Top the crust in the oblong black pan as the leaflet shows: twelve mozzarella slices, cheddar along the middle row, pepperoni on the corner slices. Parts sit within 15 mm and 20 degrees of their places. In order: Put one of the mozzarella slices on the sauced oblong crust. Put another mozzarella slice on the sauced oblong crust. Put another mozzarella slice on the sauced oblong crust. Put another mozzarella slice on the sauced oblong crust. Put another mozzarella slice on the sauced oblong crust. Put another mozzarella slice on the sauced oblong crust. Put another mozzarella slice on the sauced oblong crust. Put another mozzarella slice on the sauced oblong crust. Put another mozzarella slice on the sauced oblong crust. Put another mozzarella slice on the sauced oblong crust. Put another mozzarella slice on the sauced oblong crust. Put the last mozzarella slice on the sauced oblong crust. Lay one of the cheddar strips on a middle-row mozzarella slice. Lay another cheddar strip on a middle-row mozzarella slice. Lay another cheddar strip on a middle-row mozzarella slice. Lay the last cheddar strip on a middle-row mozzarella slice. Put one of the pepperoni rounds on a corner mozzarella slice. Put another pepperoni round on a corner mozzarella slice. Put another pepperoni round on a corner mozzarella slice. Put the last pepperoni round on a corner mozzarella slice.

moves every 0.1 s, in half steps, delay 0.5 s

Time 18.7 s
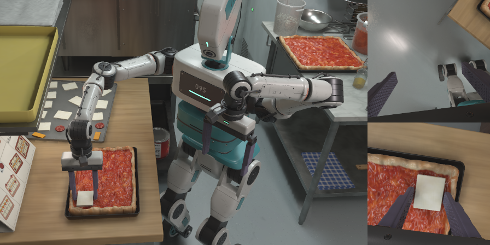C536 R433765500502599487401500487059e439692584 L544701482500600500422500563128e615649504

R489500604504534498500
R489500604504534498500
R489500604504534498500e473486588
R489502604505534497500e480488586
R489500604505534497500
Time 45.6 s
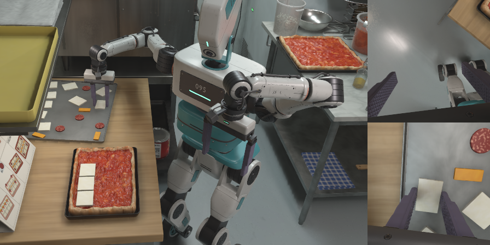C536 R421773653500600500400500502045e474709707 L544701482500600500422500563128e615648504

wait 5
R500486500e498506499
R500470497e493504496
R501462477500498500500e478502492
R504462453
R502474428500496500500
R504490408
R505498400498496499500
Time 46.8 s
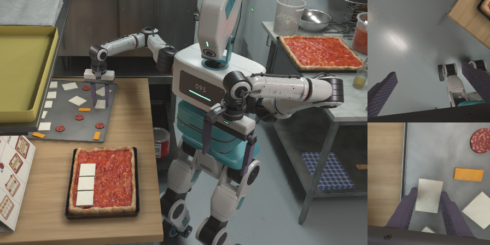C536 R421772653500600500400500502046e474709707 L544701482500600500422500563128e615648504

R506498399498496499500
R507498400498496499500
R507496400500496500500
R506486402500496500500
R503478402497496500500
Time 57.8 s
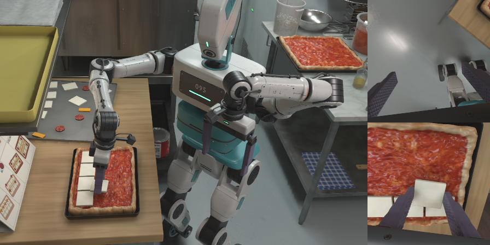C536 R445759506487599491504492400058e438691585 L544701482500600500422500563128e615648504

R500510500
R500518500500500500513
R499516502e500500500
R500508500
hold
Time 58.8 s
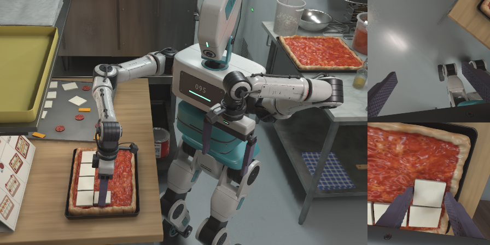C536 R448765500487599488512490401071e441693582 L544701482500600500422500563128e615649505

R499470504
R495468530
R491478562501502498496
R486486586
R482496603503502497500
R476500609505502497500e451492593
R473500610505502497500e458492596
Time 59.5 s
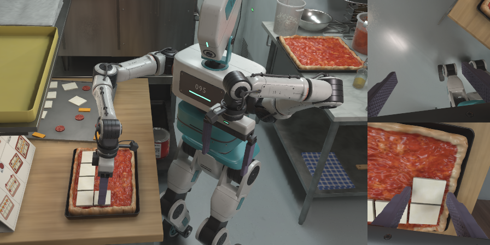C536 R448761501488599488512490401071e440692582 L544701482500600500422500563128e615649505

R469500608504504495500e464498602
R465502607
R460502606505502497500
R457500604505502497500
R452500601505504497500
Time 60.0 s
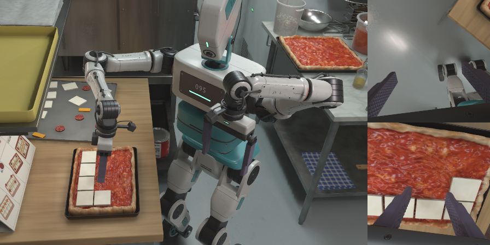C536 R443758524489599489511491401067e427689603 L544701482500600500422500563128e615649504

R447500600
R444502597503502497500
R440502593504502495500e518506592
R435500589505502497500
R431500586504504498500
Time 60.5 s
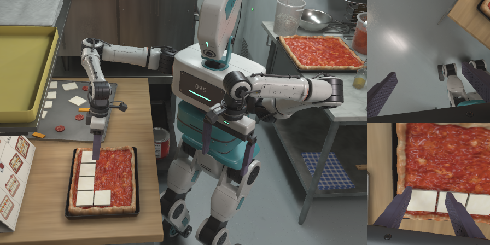C536 R434758553491599492508492401067e420691632 L544701482500600500422500563128e615649504

R428504583
R425510580504504498500
R421516575
R420522571503502497500
R417522568503502497500
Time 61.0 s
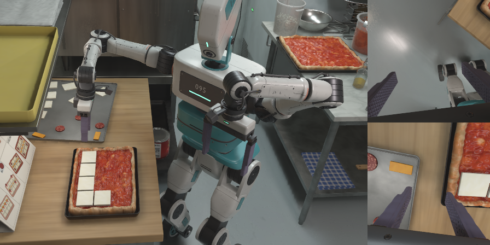C536 R418758580494600494506495400067e424694659 L544701482500600500422500563128e615649505

R412520567503504500500
R409512561503504500500
R408504557
R405500555503502500500
R406500550503504500500e480490456
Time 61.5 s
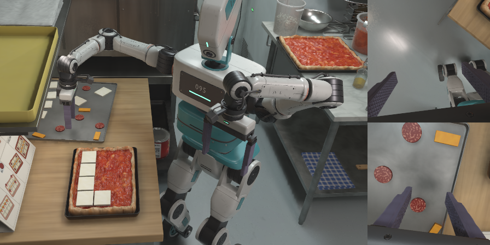C536 R397761601497600496503496400067e430698672 L544701482500600500422500563128e615649505

R418504540503502500500e478488452
R435506529502502501500e481490454
R459510517e485500468
R475508507e492500479
R489508504502500501500e496498489
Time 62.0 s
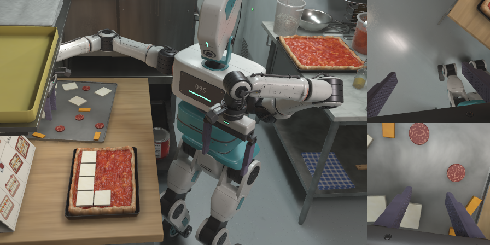C536 R372764619499600498500498400067e429698670 L544701482500600500422500563128e615649505

R496502499502500501500e500500497
Re500502500
hold
R500502500
R501512498
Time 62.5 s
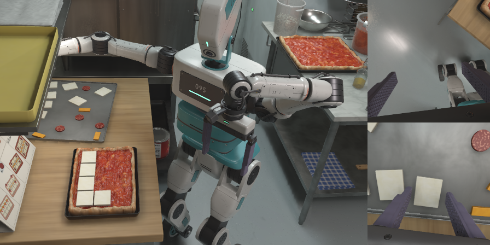C536 R357766626500600499498499400067e424697659 L544701482500600500422500563128e615648504

R501526498500500500497
R501528498
R500522497
R500514500
R500508500500500500497
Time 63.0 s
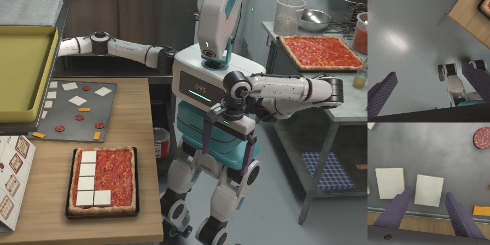C536 R356767626500600500498500400067e424697659 L544701482500600500422500563128e615649505

hold
R500500500500500500497
hold
R499500502500500500497
hold
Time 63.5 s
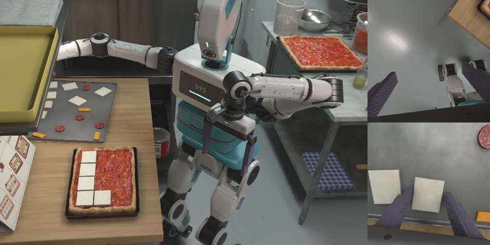C536 R356773626500600500498500400064e424698658 L544701482500600500422500563128e615649505

R500500500
R500500500500500500497
hold
hold
R500500500500500500497
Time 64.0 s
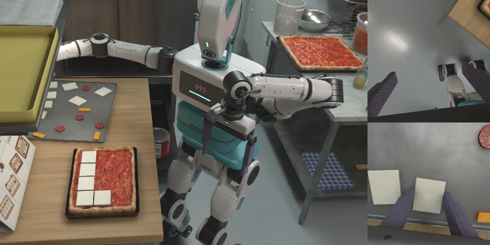C536 R356773626500600500498500400056e424699658 L544701482500600500422500563128e615649505

hold
hold
hold
R500500500500500500497
R500500500500500500496
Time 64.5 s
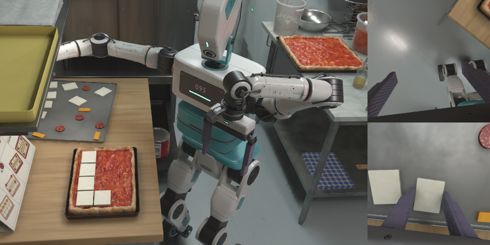C536 R356773626500600500498500400052e424699658 L544701482500600500422500563128e615649505

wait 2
R500486500
R504470498
R522462493500508500500
R546462484500516500500
R571474474497522500500
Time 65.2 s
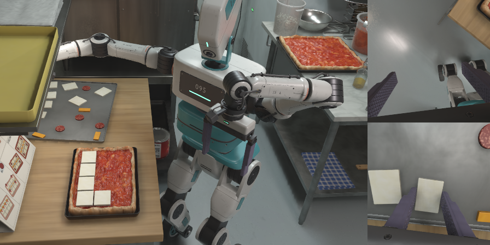C536 R356773626500600500498500400048e424699658 L544701482500600500422500563128e615649505

R588488466497526500500
R595496461498528499500
R593500457497528497500
R592500453497528497500
R590498449497528497500
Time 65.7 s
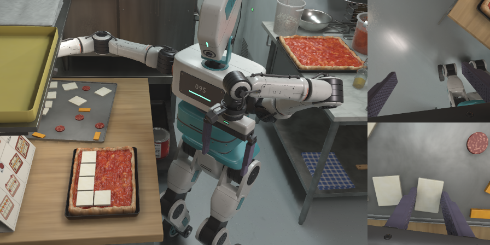C536 R361766624500600500492500400048e426697663 L544701482500600500422500563128e614649504

R588492444498528499500
R584484440497528500500
R582480436496528499500
R579480434497528497500e484488467
R575484430498526499500e479482458
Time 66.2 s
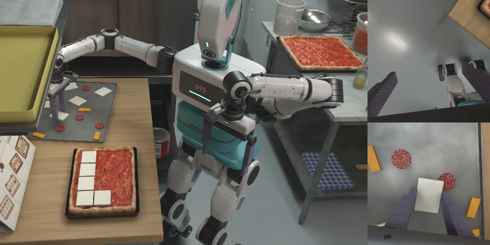C536 R386764613498600498467497406048e432699675 L544701482500600500422500563128e614649504

R570490426498526499500e474482445
R567496423498528499500e473482434
R564500421497528500500
R560498417497528500500
R557500414497528500500
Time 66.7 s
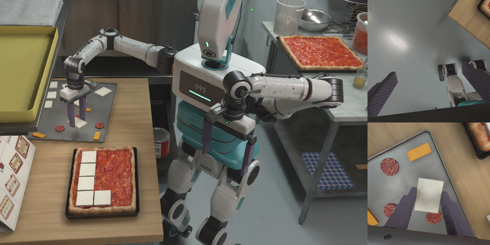C536 R409760597496600496443495418048e430698672 L544701482500600500422500563128e615648505

R551500411499528502500
R545500409499528502500
R542500406497526500500e502484398
R537500405497526500500
R532498403497528503500
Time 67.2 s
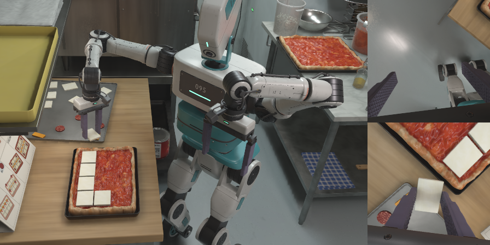C536 R427758575494600496424493436048e422693652 L544701482500600500422500563128e615649504

R529500403497528503500
R524502402497526503500
R520504404497526503500
R516508418497522503500e537498424
R510514437499518502500
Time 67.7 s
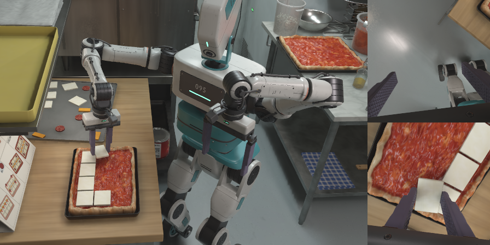C536 R439758550492600497410492458048e421689623 L544701482500600500422500563128e615648505

R503514460497512500500
R500514482497506500500
R498508493
hold
hold
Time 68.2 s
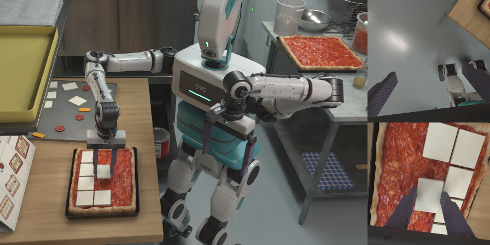C536 R445759524489599499402489481048e431689596 L544701482500600500422500563128e615648505

hold
R500508500
R500516500500500500512
R502516501
R500508500
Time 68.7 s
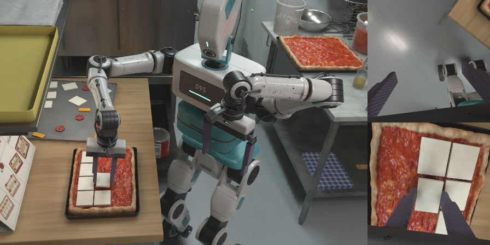C536 R446762518489599499401489488048e433690591 L544701482500600500422500563128e615648504

hold
hold
hold
R500486500
R498470506
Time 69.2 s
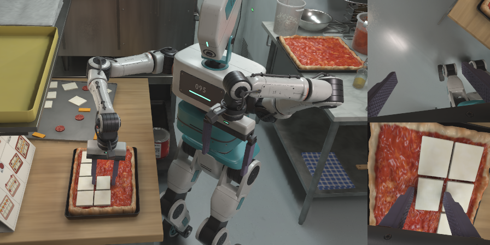C536 R446765518489599499401489487060e433691591 L544701482500600500422500563128e615648504

R489468528500494500500
R481476555500488500508
R470486580500486497500e459488584
R463494595501484496500
R462498602503482497500
R462500602501482498500
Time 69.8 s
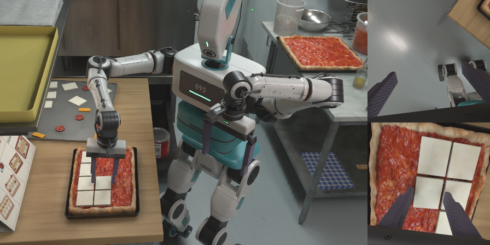C536 R446762519489599499401489487060e433690592 L544701482500600500422500563128e615648504

R460500603503482497500
R460500603503482497500
R462500602503482497500e499506608
R462502602503482497500
R462502602504482498500
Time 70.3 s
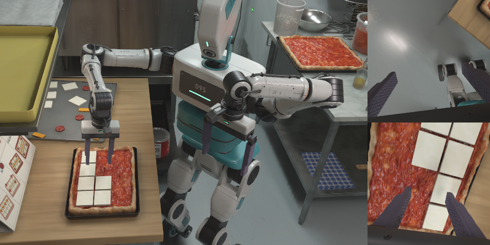C536 R438758540491599497404490474068e423688615 L544701482500600500422500563128e615648504

R460500601504482498500
R460500601503482497500
R462504602503482497500
R462514602503482500500
R461524599503482500500
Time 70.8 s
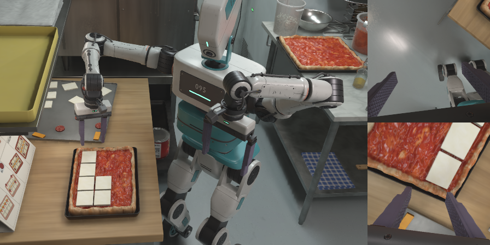C536 R427758569493600496410492457068e421691646 L544701482500600500422500563128e615649504

R461526599504482498500
R461522599504482498500
R460512601501482498500e554520557
R462504602501482498500e552520553
R462502602503482500500e545518539
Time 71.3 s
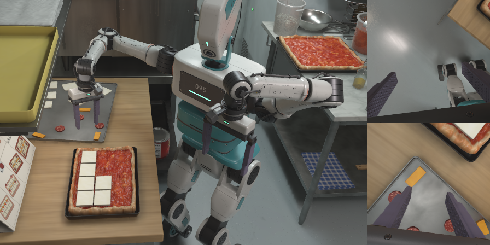C536 R416760597496600496419494442068e431698673 L544701482500600500422500563128e615649504

R460502603504482498500
R460500601503482500500
R463502600503482500500
R468504586503484500500
R475508566503488500500
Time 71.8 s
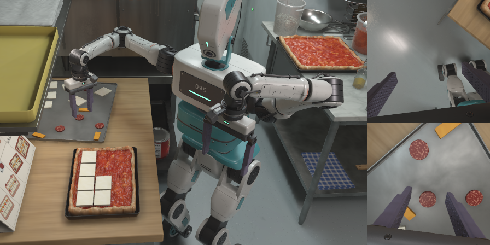C536 R406764625498600497430497429068e445703691 L544701482500600500422500563128e615649504

R483510541504492501500e509508505
R489510522e502506501
R495506509502498501500
hold
R500500500500500500500
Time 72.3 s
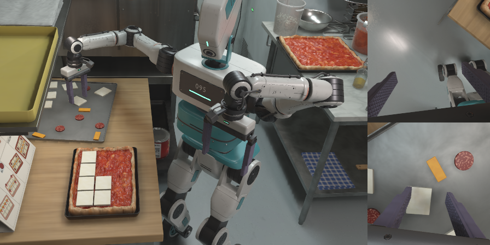C536 R396765652500600498443499418068e455705699 L544701482500600500422500563128e615648504

R500500500
R501502498500500500497
R501514498500500500496
R501526498
R501528498
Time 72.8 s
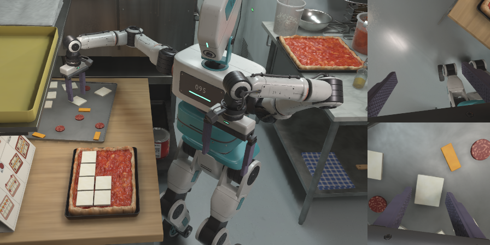C536 R393767658500600500446500416068e456706699 L544701482500600500422500563128e614649505

R501522498
R500514500500500500497
R500508500
R498502499500500500497
hold
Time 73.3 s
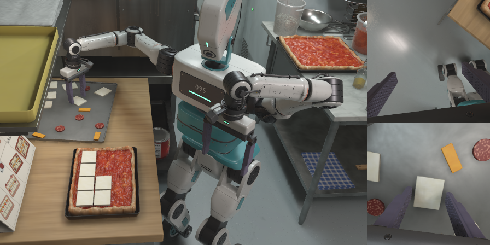C536 R393770658500600500446500416064e456705699 L544701482500600500422500563128e614649505

R500500500500500500497
hold
hold
R500500500500500500497
hold
